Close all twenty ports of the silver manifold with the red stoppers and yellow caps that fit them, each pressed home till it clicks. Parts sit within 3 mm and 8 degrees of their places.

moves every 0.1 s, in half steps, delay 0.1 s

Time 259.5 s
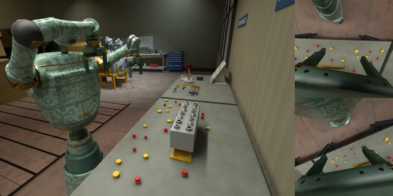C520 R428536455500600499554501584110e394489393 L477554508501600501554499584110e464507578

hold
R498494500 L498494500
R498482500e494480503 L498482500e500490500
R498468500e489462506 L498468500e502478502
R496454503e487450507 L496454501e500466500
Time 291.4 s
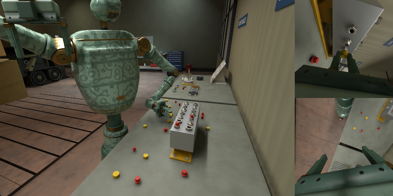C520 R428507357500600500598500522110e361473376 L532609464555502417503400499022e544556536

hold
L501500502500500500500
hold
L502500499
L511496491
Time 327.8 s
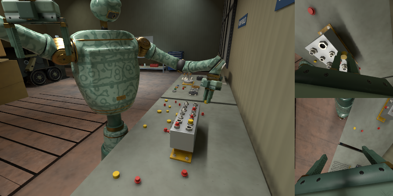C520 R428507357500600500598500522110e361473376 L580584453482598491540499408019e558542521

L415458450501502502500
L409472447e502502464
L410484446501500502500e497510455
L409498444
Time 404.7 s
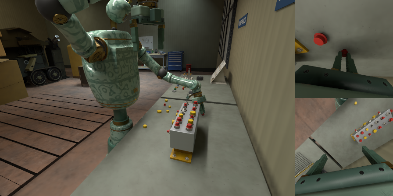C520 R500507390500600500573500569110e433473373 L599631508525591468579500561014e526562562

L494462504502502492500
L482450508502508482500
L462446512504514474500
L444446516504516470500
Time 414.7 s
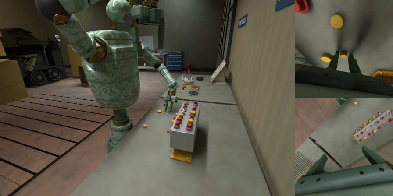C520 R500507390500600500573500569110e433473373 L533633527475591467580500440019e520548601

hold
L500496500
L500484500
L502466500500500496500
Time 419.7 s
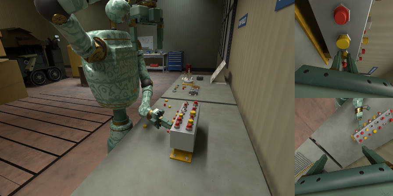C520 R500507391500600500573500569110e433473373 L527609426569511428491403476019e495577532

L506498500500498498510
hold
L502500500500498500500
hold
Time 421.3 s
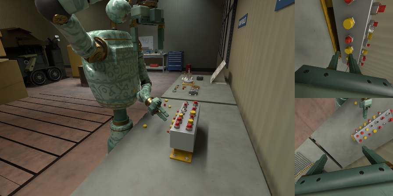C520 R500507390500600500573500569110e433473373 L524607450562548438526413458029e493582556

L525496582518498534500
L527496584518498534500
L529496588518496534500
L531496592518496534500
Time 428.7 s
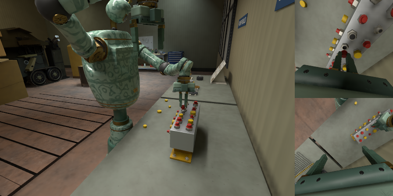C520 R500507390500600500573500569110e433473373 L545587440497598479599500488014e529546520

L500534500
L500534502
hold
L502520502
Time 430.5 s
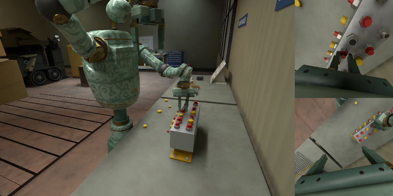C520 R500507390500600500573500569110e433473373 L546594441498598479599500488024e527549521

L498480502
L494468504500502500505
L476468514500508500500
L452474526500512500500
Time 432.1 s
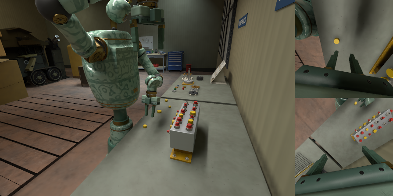C520 R500507390500600500573500569110e433473373 L496614467489598482585500448035e515570546

L462552520500514500500
L480540512500508500500
L492522506500504500500
L496508502
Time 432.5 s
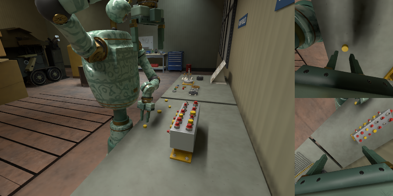C520 R500507390500600500573500569110e433473373 L489624471488598484580500440035e510574550

hold
hold
L504516498
L508532498
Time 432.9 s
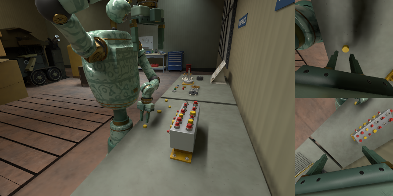C520 R500507390500600500573500569110e433473373 L488625471488598483580500440035e509574551

L504536498
L502528500
L500520500
L500512500
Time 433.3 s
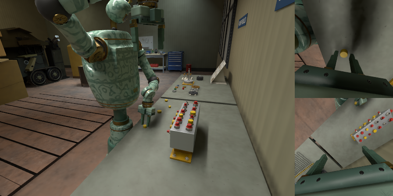C520 R500507390500600500573500569110e433473373 L489632471488598484580500440035e508575551

L498506500
hold
L500502500
L500500500500500502465
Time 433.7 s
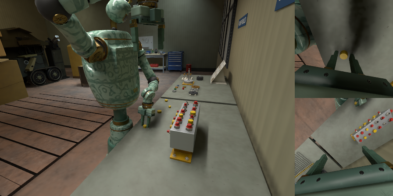C520 R500507390500600500573500569110e433473373 L489633470488598484580500440035e507575551

hold
hold
hold
L500498500
L500484500
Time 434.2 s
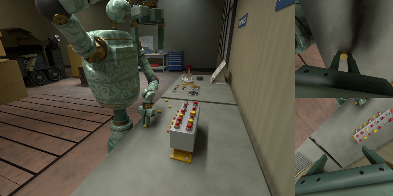C520 R500507390500600500573500569110e433473373 L489634470487598484580501440023e507575551

L502468502
L516450502e514492504
L534438502
L556430504500500500500
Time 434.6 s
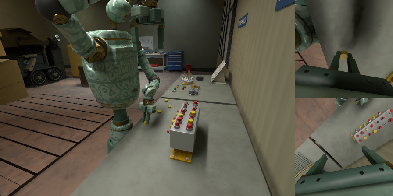C520 R500507390500600500573500569110e433473373 L492626471487598483580500440023e509574551

L568428505
L574430505
L576432505
L578430505
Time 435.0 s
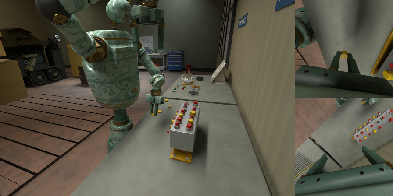C520 R500507390500600500573500569110e433473373 L506611471487598483580500440023e519568552

L578430505
L580434505500502500500e542458502
L582438507
L584444507
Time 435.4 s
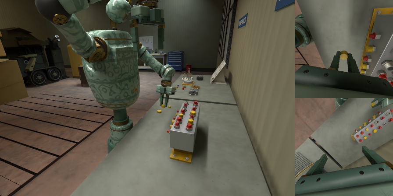C520 R500507390500600500573500569110e433473373 L523597472487598483580501440023e530558552

L588448505
L592456505
L592462505498500498500
L588472505e514476492
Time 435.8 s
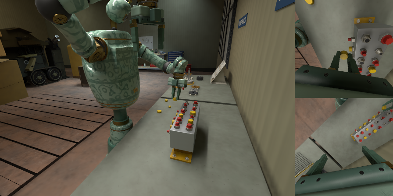C520 R500507390500600500573500569110e433473373 L542587473487598484580501440023e537549552

L582482505e510484488
L562498504
L540510502
L518510500
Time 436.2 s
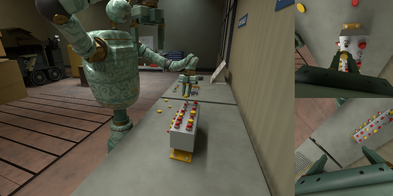C520 R500507390500600500573500569110e433473373 L557584474487598483580500439023e540545550

hold
L498502502
hold
L500504502
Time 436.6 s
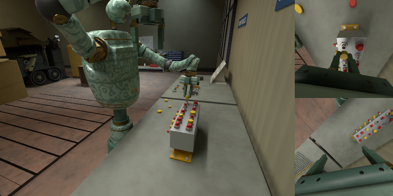C520 R500507390500600500573500569110e433473373 L559585474488598483580500440023e539545549

L500518506
L500534510
L500540508
L498538504
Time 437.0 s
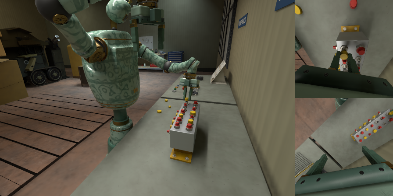C520 R500507390500600500573500569110e433473373 L559590476487598483580500440023e538547550

L498532500
L500528500
L500524502
L500524502
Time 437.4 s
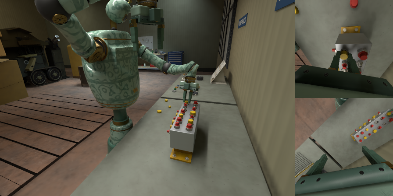C520 R500507391500600500572500569110e433473373 L559595476488598483580499439023e536550550

L500524502
L500524502
L500522502502498500500
hold
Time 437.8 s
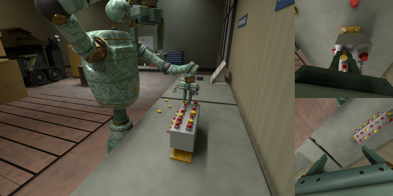C520 R500507391500600500573500569110e433473373 L559596475487598482580499439023e536550550

hold
L502502500
L500504502
hold
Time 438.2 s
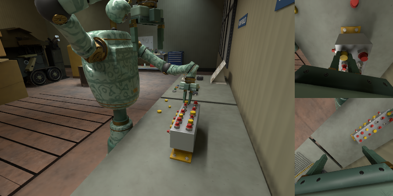C520 R500507390500600500573500569110e433473373 L559596475487598483580500440023e536550550

L500502502502500500510
hold
L500498500
hold
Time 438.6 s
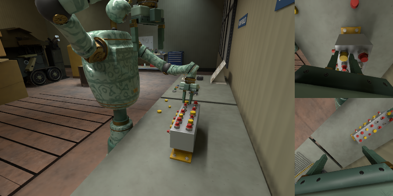C520 R500507390500600500573500569110e433473373 L559596476487598484580500440033e536550550

L498492500
L498482502
L500470506
L496466526500498500500
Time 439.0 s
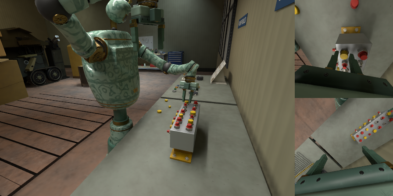C520 R500507390500600500573500569110e433473373 L559593476487598484580500440033e537550550

L488470552500496500500
L479490578500492500500
L475510594500492502500
L475524598500492502500
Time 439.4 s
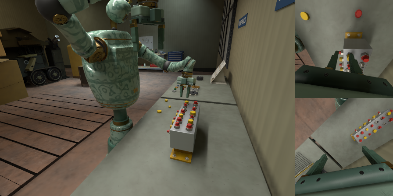C520 R500507390500600500573500569110e433473373 L556589488489598483582499443033e538548561

L477530598500490502500e463514596
L477536596500490500500e455514594
L475540594502490500500e453508590
L477546594502492502500e449502586
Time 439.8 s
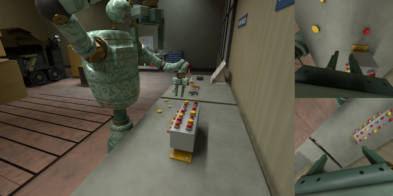C520 R500507390500600500573500569110e433473373 L551596508490598481586499449033e531551582

L479550590500492502500
L479554588500490500500
L477556586500490500500
L479556586502490500500
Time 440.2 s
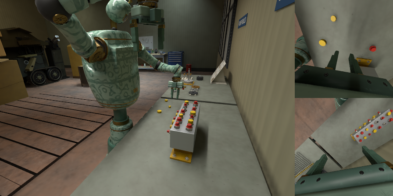C520 R500507390500600500573500569110e433473373 L546607527490598481589500455033e520550599

L479556584502492500500
L481554576500492500500
L486552566500492500500
L490548546500494500500
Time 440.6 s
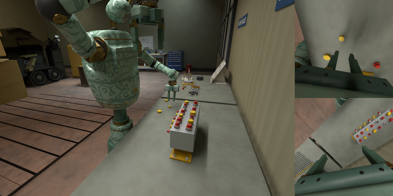C520 R500507390500600500573500569110e433473373 L542618544491598481592500460033e510546611

L494538524500496500500
L496522510
hold
hold
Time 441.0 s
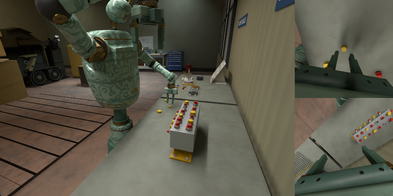C520 R500507390500600500573500569110e433473373 L541625549491598480593501462033e506546614

hold
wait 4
L498516500
L498532502500498498500
L498536500
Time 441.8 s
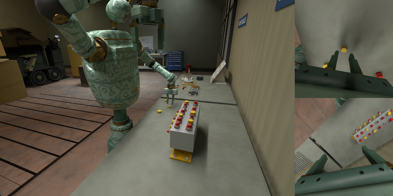C520 R500507390500600500573500569110e433473373 L541627549491598481593501462033e506546614

L500530502
L500520500
L498512500
L498506500
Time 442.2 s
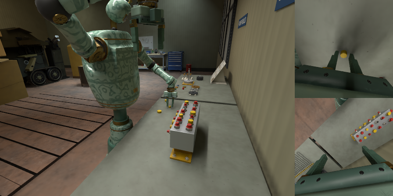C520 R500507390500600500573500569110e433473373 L541633549492598480593500463033e505550612

L500504500
hold
hold
L500498500500500500467
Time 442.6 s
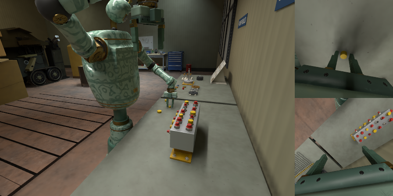C520 R500507390500600500573500569110e433473373 L541634549492598481593500463033e505550611

hold
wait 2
L498498500
L498484500
L498464502
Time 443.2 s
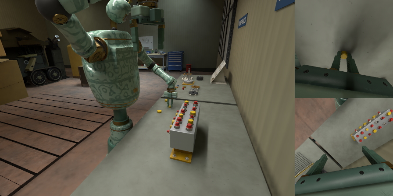C520 R500507390500600500573500569110e433473373 L541633549492598480593500463019e505550611

L500438500
L500418498
L502400492500502502500
L502392488
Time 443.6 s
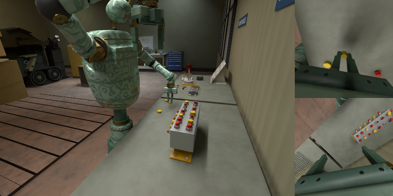C520 R500507390500600500573500569110e433473373 L541622549493598481593499463019e506543615

L504390480
L508392470
L512400454
L516408438e546518458
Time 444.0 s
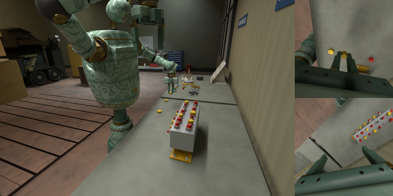C520 R500507390500600500573500569110e433473373 L542599545493598481593500463019e511534617

L523424420
L527438408
L529452398500502500500
L531464394500502500500
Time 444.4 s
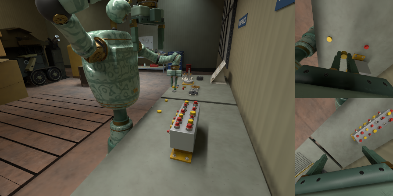C520 R500507390500600500573500569110e433473373 L547583529492598481593500463019e523538605

L531474392
L531480392
L529486392e539510392
L531490392e529510390
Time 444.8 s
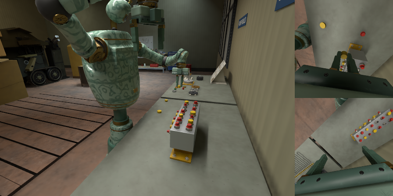C520 R500507390500600500573500569110e434473373 L553577506492598481593501463019e537541583

L531496390
L531504390
L531510390
L531516392
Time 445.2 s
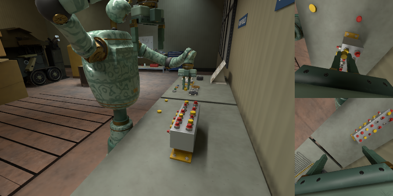C520 R500507390500600500573500569110e433473373 L560576483492598482593501462019e542541559

L527522402
L523530414
L518532440
L512532464
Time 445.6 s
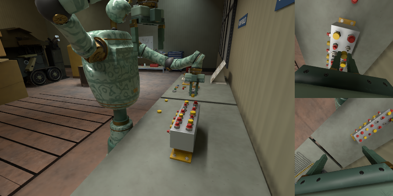C520 R500507390500600500573500569110e433473373 L566581463492598482593501462019e540540537

L506522486
L502510498498498500500
hold
hold
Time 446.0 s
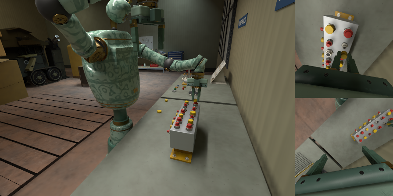C520 R500507390500600500572500569110e433473373 L567585458492598481593500463019e538540531

hold
hold
L500510504
L500528506
L500538506
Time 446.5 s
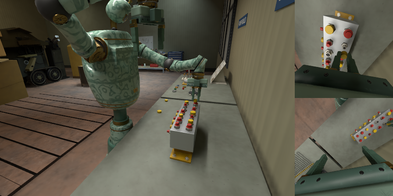C520 R500507390500600500573500569110e433473373 L567586458492598481593500463019e538540532

L500540504
L500536502
L500530500
L500526500
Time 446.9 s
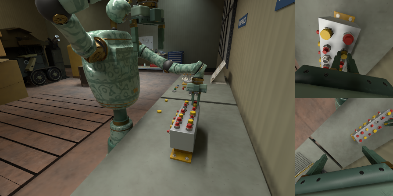C520 R500507390500600500573500569110e433473373 L567594459492598481593500463019e536544532

L500530502
hold
L502526502
L502522502
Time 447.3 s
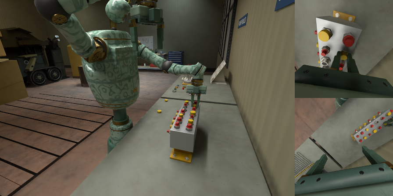C520 R500507391500600500572500569110e433473373 L567596459493598480593499463019e535545532

hold
hold
hold
L502504500
L502504502
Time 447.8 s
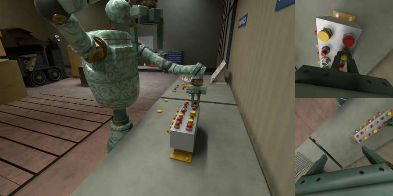C520 R500507391500600500573500569110e433473373 L567596459492598480593500463019e535545532

hold
L502502502500500500510
hold
L500500502
